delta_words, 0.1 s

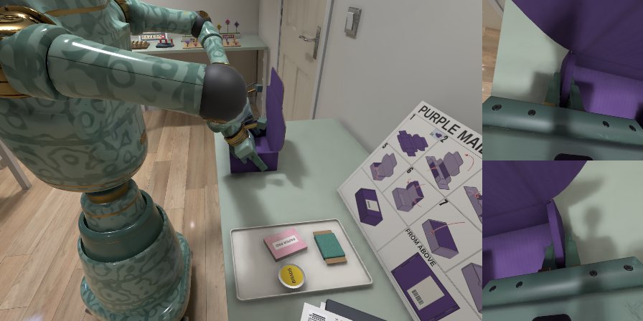R 61 482 657, 57 82 4, 7 0 -100, 9. L 53 475 867, 50 87 2, 8 -2 -100, 10. Base. Camera 505, -1 58 82, 100 1 0

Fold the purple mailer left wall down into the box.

R right 1 down 7 tipright 1 close 1 L right 2 down 4 away 3 tipaway 1 close 2 B500500500
